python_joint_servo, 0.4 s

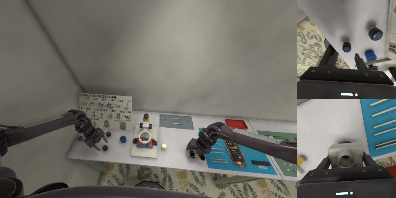R joints 58 54 -101 91 -52 -19 -45, 390 -285 66, 0 0 -100, -23 -97 0, 90. L joints 50 63 -89 81 -58 8 -16, 364 340 87, -17 -30 -94, 87 -50 0, 54. Torso joints 947. Base. Head 5 48. Camera 135 8 837, 67 6 -74, 9 -100 0
right.servo_j([1.005, 0.942, -1.770, 1.580, -0.899, -0.327, -0.778])
right.gripper.move(0.090)
left.servo_j([0.880, 1.098, -1.550, 1.412, -1.018, 0.137, -0.276])
left.gripper.move(0.054)
torso.move(0.947)
base.move(0.000, 0.000, 0.000)
head.move(0.088, 0.831)

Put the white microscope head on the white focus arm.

right.servo_j([1.017, 0.959, -1.762, 1.607, -0.920, -0.330, -0.768])
right.gripper.move(0.080)
left.servo_j([0.880, 1.100, -1.550, 1.413, -1.017, 0.137, -0.276])
